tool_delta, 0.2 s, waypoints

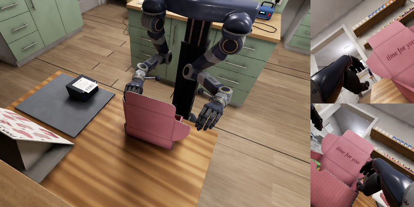R -70 649 591, -11 56 -82, -7 -83 -55, 30, tips 15 29 123, 21 74 126, 4 74 125, -13 75 122, -28 77 109. L 200 599 438, -51 47 -72, 28 88 38, 40, tips 16 -20 124, 21 -74 125, 4 -75 125, -13 -75 121, -28 -77 109. Base. Camera 1609, 3 73 68, 100 -4 0

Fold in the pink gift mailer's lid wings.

R501497505501500500519t500480503i501500500r500500500l500500500 L480479562519500499499t500500500m500500500r500500500l500500500 B500500500
